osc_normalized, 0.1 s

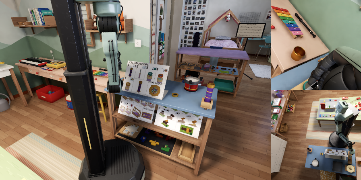R 112 480 154, 1 3 -100, 18 98 3, 7, tips 19 42 148, 31 68 150, 8 69 149, -13 50 70. Base. Camera 109 -903 665, 12 88 -46, 99 -15 -2

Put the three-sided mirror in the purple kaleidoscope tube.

[0.000, -0.002, 0.046, 0.000, 0.000, 0.000, 1.00, 0.000, 0.000, 0.000, 0.000, 0.000, 0.000, 0.000, 0.000, 0.000, 0.000, 0.000, 0.000, 0.000, 0.000, 0.000]
